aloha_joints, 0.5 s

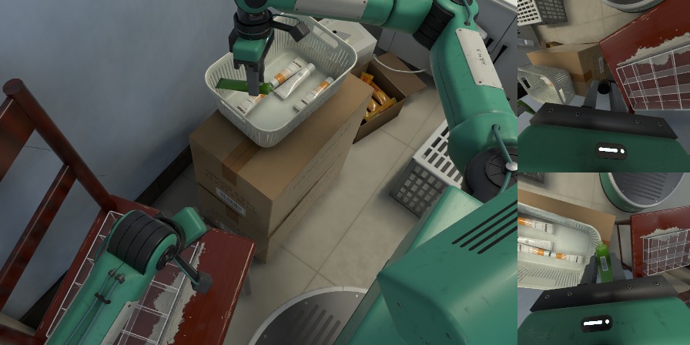R joints 73 56 -63 103 99 -105 27, 535 -303 752, -20 16 -97, -33 92 22, 24. L joints 63 32 -67 124 74 -83 67, 444 4 699, 4 -43 -90, 33 86 -40, 22. Torso joints 369. Camera 191 186 1532, 25 -38 -89, -80 -60 3
[1.094, 0.554, -1.176, 2.169, 1.288, -1.442, 1.162, 0.20, 1.274, 0.975, -1.105, 1.797, 1.720, -1.840, 0.477, 0.22, 0.369]

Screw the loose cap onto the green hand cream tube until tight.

[1.059, 0.642, -0.899, 2.141, 1.501, -1.363, 1.868, 0.13, 1.439, 0.748, -1.224, 1.688, 1.988, -1.784, 1.596, 0.15, 0.369]
